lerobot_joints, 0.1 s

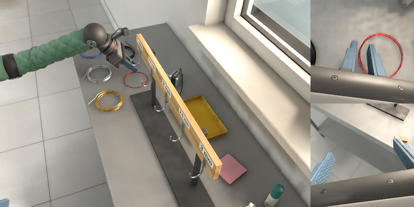R joints 47 32 -12 130 -110 99 -2, 671 -174 221, 52 59 -62, 82 -54 17, 110. L joints 42 49 -21 100 -136 84 25, 894 502 33, 64 5 -77, 8 -100 0, 20. Torso joints 462. Base. Camera 906 -416 755, 6 70 -72, 100 -8 0
{"right_j1.pos": 47.2, "right_j2.pos": 32.4, "right_j3.pos": -11.8, "right_j4.pos": 130.2, "right_j5.pos": -109.9, "right_j6.pos": 98.9, "right_j7.pos": -2.2, "right_grip.pos": 100, "left_j1.pos": 41.8, "left_j2.pos": 49.2, "left_j3.pos": -20.5, "left_j4.pos": 100.0, "left_j5.pos": -136.3, "left_j6.pos": 84.2, "left_j7.pos": 24.7, "left_grip.pos": 18, "t1.pos": 462.1, "forward.pos": 0.0, "left.pos": 0.0, "turn_left.pos": 0.0}

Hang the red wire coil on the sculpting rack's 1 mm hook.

{"right_j1.pos": 47.1, "right_j2.pos": 32.4, "right_j3.pos": -11.7, "right_j4.pos": 130.3, "right_j5.pos": -109.9, "right_j6.pos": 98.9, "right_j7.pos": -2.1, "right_grip.pos": 100, "left_j1.pos": 40.3, "left_j2.pos": 49.2, "left_j3.pos": -20.5, "left_j4.pos": 99.9, "left_j5.pos": -136.8, "left_j6.pos": 82.3, "left_j7.pos": 24.8, "left_grip.pos": 18, "t1.pos": 462.1, "forward.pos": -0.1, "left.pos": 0.0, "turn_left.pos": 0.0}
